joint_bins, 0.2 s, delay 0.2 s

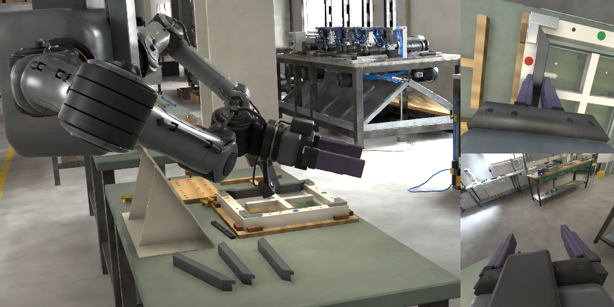R joints 92 59 -122 136 40 -73 67, 537 -199 330, 97 0 -26, 0 -100 0, 94. L joints 22 102 -69 90 -24 4 -69, 314 714 65, 32 13 -94, 39 -92 0, 21. Torso joints 525. Base. Camera 508 -1308 575, -15 97 -20, 99 14 -6

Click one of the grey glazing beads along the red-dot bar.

129 125 126 127 131 127 127 255 130 134 133 129 121 133 128 0 128 128 128 128
